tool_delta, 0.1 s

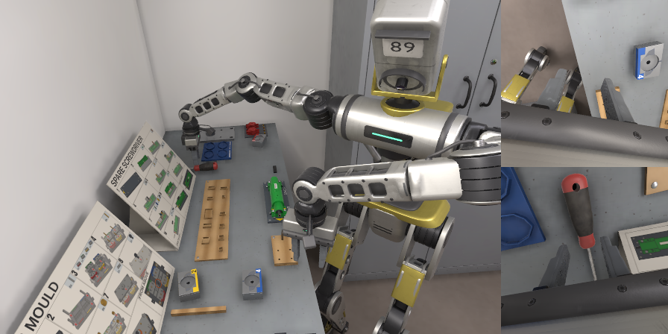R -276 702 1235, 0 100 1, 3 1 -100, 44. L 98 607 564, 0 100 0, -92 0 40, 50. Base. Camera 758, -4 52 85, 100 7 0

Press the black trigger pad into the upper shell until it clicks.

R501500460500500500500 B500500500
